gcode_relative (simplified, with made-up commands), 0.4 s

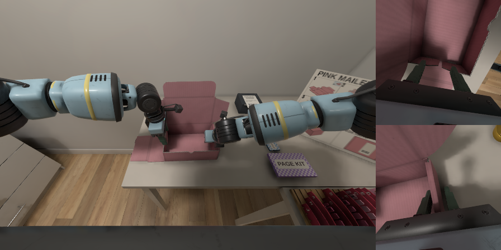R 541 -122 24, 49 2 -87, 4 -100 0, 30. L 519 98 82, 7 -11 -99, -100 -3 -6, 61. Base. Head 0 48. Camera 187 -1 516, 67 0 -74, 0 -100 0

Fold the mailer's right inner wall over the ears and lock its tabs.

T1 G91 G1 X-0.8 Y0.0 Z7.9 A0.0 B0.0 C0.0 S30.1
T2 G91 G1 X0.0 Y0.0 Z0.0 A0.0 B0.0 C0.0 S63.3
